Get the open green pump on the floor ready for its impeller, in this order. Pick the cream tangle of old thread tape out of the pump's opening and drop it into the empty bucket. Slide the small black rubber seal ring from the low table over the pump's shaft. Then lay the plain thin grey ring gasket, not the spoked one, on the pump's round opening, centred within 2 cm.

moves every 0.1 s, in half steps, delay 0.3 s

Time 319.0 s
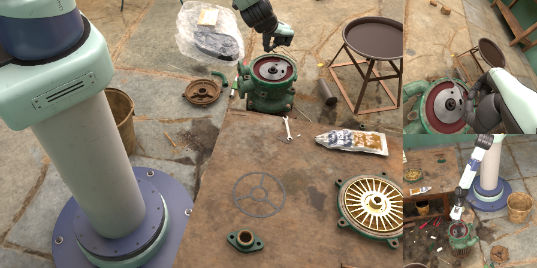C550 R543698502500600500575500566000t518536607i519552608m506545563r490543556l478542551e477564469

R486536487e486534500
R486534487e486532500
R486532487t500505498i501494496e486532500
R486532487e487530499
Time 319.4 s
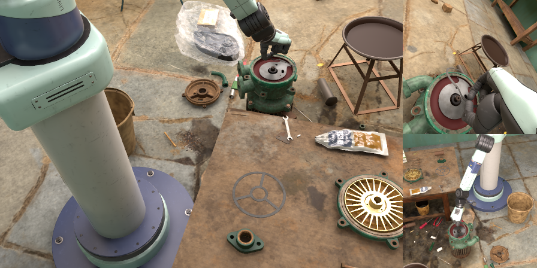C550 R541705501499600500575501566000t518536607i519552608m506545563r490543556l478542551e476570468

R488530489e487530499
R488530489e489528498
R489528491e489526498
R489528491e491526497
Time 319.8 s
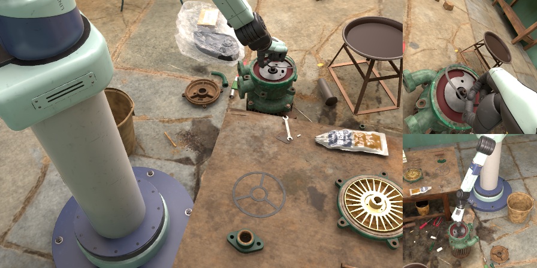C550 R539711498500600500575500566000t518535607i519551608m506545563r490543556l478542551e473576468

R490524492t501507496i501497499e491524497
R491522494e492520496
R492518496e493518497
R495516496e495514496
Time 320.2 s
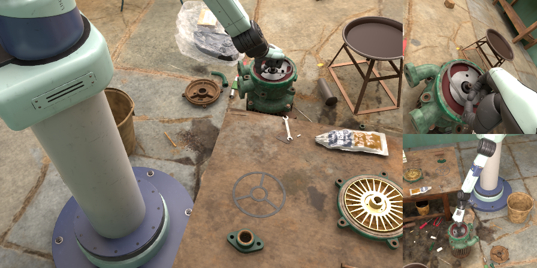C550 R537716497500600500575500566000t518535608i519550606m506545563r490543556l478542551e471581468

Re496510498
Ri500495497
R500500500
hold
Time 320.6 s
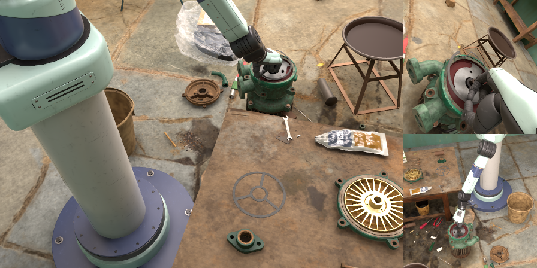C550 R536719496500600500575500566000t518536607i520551607m506545563r490543556l478542551e470584467

Ri501497499
hold
R500500500498500497500
R500498500494500495500
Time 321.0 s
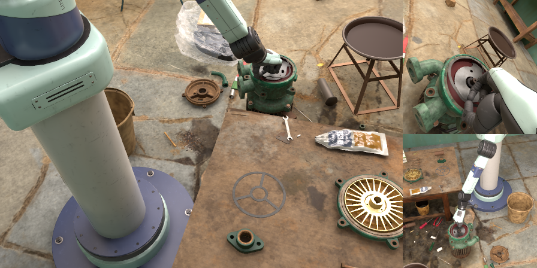C550 R535719496500600500575500566000t518536607i520550606m506545563r490543556l478542551e470585467

R500500500489500491500
R500498500486500487500
R499500498488500489500
R501498497490500492500
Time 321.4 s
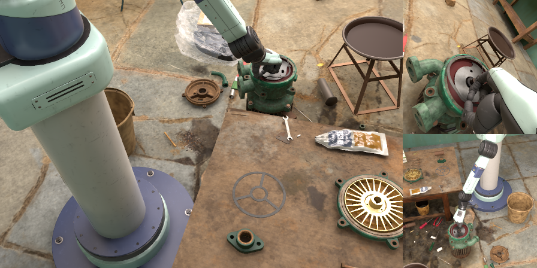C550 R536719496502600498575500566000t518536608i520550607m506545563r490543556l478542551e469585468

R501500494494500495500
R502502492
R499504491
R497504492501500502500t501508495i500496498
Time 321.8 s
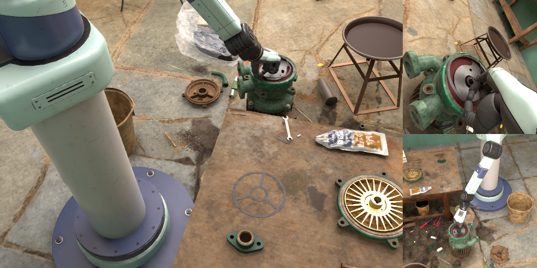C550 R536719495508599491575500566000t518536608i520551607m506545563r490543556l478542551e462587471

R495504493502500503500
R495504493
hold
hold
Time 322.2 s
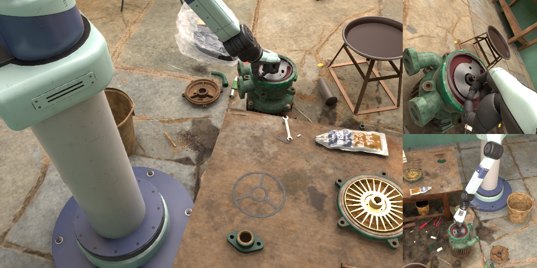C550 R536719493508599490575500566000t518536607i520551608m506545563r490543556l478542551e460588471

hold
R497494499503500498500
R497486499505500494500
R498474501508500490500
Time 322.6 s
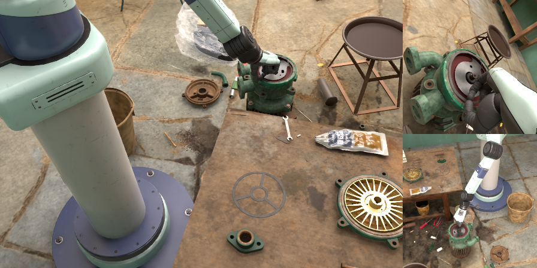C550 R535720493507599491575500566000t518536607i519552608m506545563r490543556l478542551e461588471

R501464502509500484500t501506497
R501458502510500483500e451498524
R501458502510500483500e460494520
R504462502510500483500e477488516
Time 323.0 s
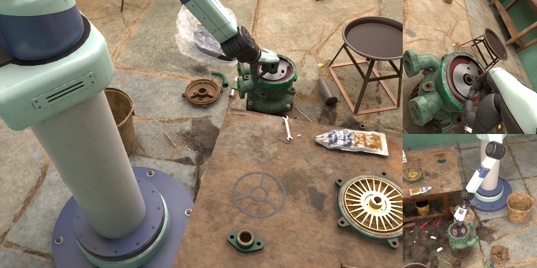C550 R535717493511599495575495566000t518536607i519552609m506545563r490543556l478542551e457588473

R505464504510500483500e484488511
R505466504512502482500e487492509
R506470505512502482500e486496507
R507476507510500486500e492498503
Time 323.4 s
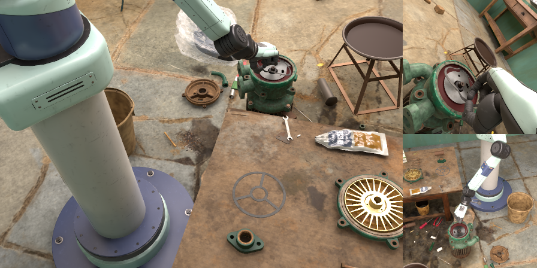C550 R536709494521598501574483565000t518536607i519552609m506545563r490543556l478542551e450587477

R510484508506500488500e502500499
R513492508506500491500e512500496
R514498510e515500494
R510500508503500498500e514500495
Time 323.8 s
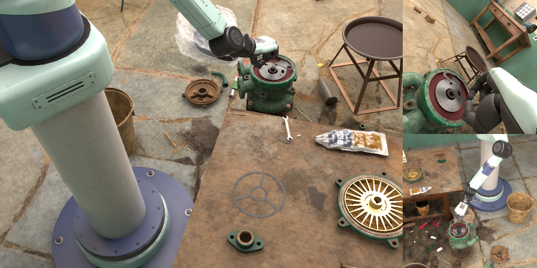C550 R537704495531595507572472563000t518536607i519552609m506545563r490543556l478542551e448586478

Re508500497
hold
hold
R499502506e506498498
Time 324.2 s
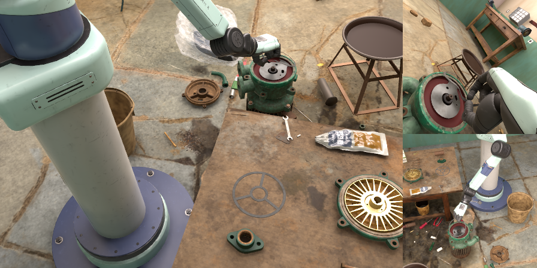C550 R539703497534594510571468562000t518536607i519552609m506545563r490543556l478542551e450586477

R501504512i501494496e510494498
R501506516e517496496
R500510514e517498493
R498516508e518504490
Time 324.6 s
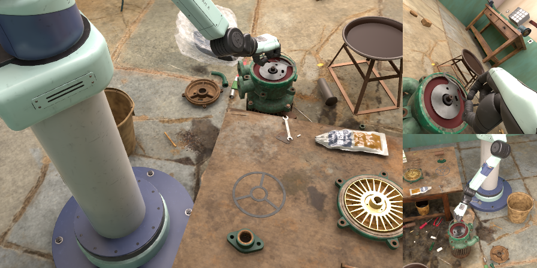C550 R539704497534594510571468562000t518536607i519552609m506545563r490543556l478542551e450586477

R498522501e519508489
R495524496e518510487
R491522494e516508489
R489522491e515508490
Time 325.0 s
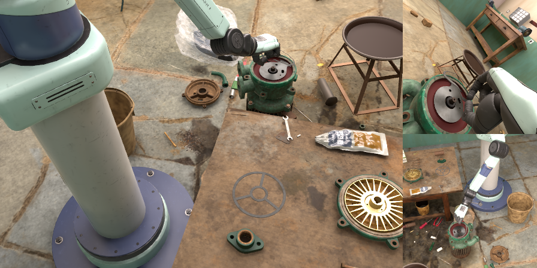C550 R540706499534594510571468562000t518536607i520552609m506545563r490543556l478542551e453585476

R490522490e515508490
R490522492e516508489
R493520493e516508489
R493520493e510510490
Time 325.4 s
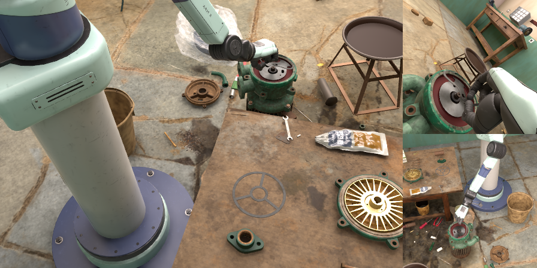C550 R538710498534594510571468562000t518536607i520552608m506545563r490543556l478542551e456587474

R494520495
R494520495
R494518495
R494518495
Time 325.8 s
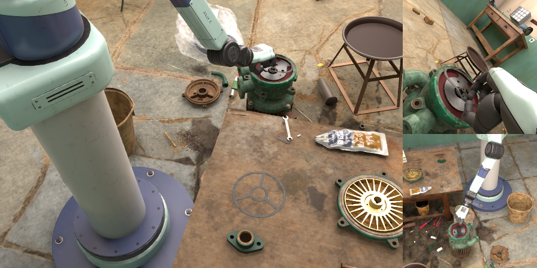C550 R537713497534594510571468562000t518536607i520552608m506545563r490543556l478542551e459589472

R495516496e510508490
Re512504492
hold
hold
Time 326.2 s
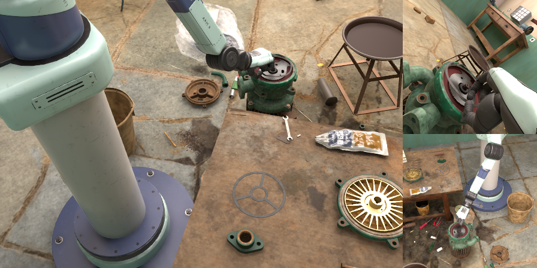C550 R536717496534594510571468562000t518536607i520552608m506545563r490543556l478542551e459591471

R500498500499500498500
R501494497498502497500
R502494496496502498500
R504494495496502498500
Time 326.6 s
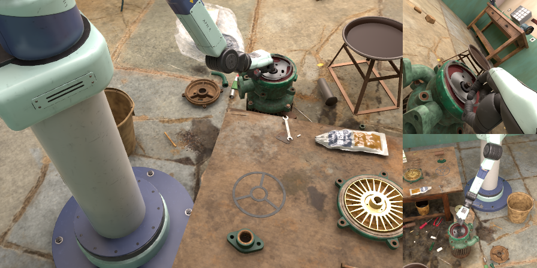C550 R535718496534594510571468562000t518536607i520552608m506545563r490543556l478542551e460592470

R504498495
R502500496t501506498i501493495
R502500496
hold
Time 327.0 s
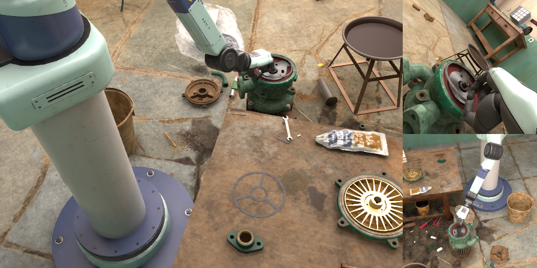C550 R536717495535593508571468562000t518536607i520552608m506545563r490543556l478542551e459591470

hold
Rt500507496i500496498
hold
Rt500508495i500499501m500500501l500500501
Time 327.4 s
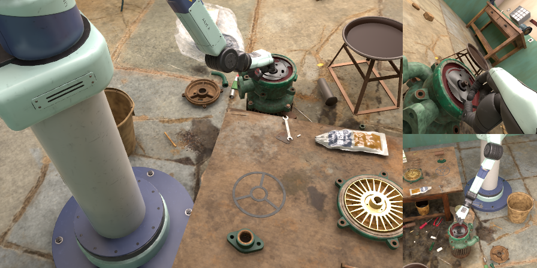C550 R536717494536593507571468562000t518535609i520549605m506545563r490543556l478542551e459591470

Ri500498501r500500501
Ri500497500
Ri500498500
Rt500506497i500499499l501499500
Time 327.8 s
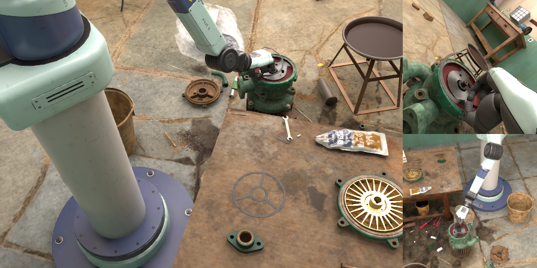C550 R536717494536593507571468562000t517536608i520548605m506545563r490543556l478542551e459591470

Rm500500501
hold
Rt501506497i501497499
Rm500500499r500500499
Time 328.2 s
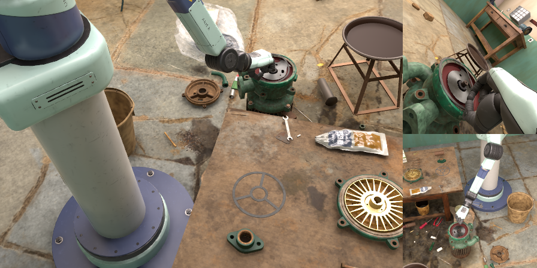C550 R536717494536593507571468562000t517538607i520549606m506545564r490543557l478541552e459591470

R500496500t501505497i500498499m500500499
R500486500t500500499i499503500m500499503r500498502l500500501
R501476502t500495500i498510501m500498508r500497505l501498506
R503470505499500503500t500492501i498512501m500499508r500499505l500498505
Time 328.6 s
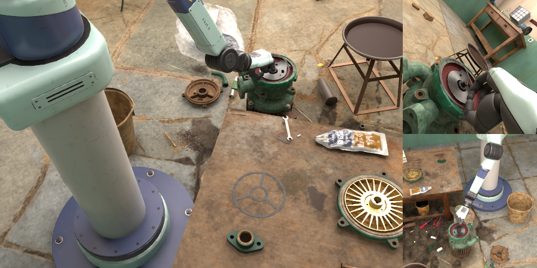C550 R536717494536593507571468562000t517539607i520550607m506545564r490543557l478541552e459591470

R507468510497498509500t500493501m500500504r500499504
R513468515495498521500t500496500m500500502l500500502
R520466522493498529500m500500502r500500502
R524466527494498533500r500500502l501500502
